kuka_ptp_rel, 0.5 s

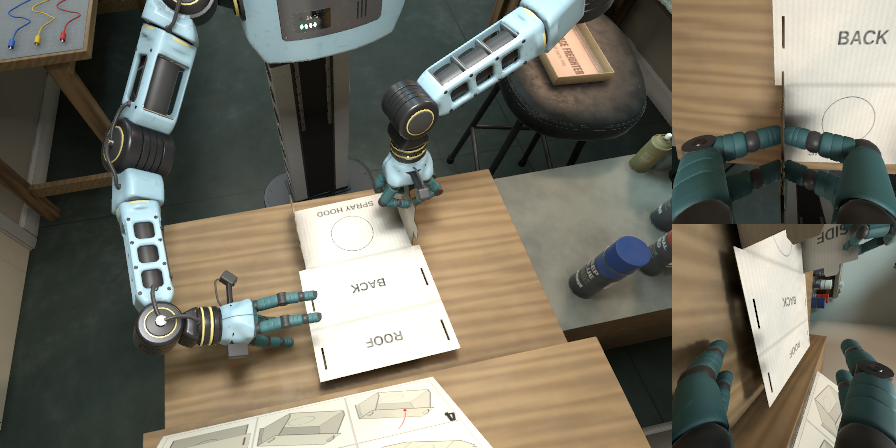R joints 43 39 -35 53 -64 81 87, 570 -227 85, 13 89 -43, 6 42 90, 112, tips 19 -66 131, 19 66 131, -19 66 131, -19 -66 131. L joints 104 21 -113 109 -93 71 -10, 426 38 105, 16 5 -99, -12 -99 -7, 0, tips 19 5 108, 19 -7 108, -19 -7 108, -19 6 108. Torso joints 708. Base. Camera 785 -223 801, -45 15 -88, 33 94 -1

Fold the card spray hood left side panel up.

R: PTP_REL {A1 -0.23, A2 -0.46, A3 -0.19, A4 -0.58, A5 -0.05, A6 -0.31, A7 -0.68}
L: PTP_REL {A1 0.28, A2 0.21, A3 -0.02, A4 0.88, A5 -0.55, A6 -0.08, A7 0.61}
